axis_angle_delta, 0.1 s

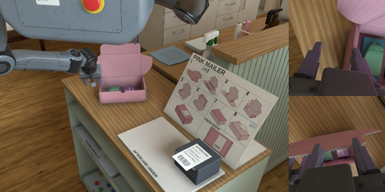R 583 27 269, 33 9 -94, 26 -96 0, 56. L 487 186 84, 49 13 -86, 27 -96 0, 56. Base. Camera -634 -249 801, 82 13 -56, 16 -99 1

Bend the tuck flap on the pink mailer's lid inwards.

right position: -1.7 -0.5 -2.4; rotation: 0.27 -0.96 0.00 4.5; gripper: 5.6
left position: -0.2 0.0 -0.3; rotation: 0.80 0.60 0.00 0.5; gripper: 5.6
base: 0.0 0.0 0.0
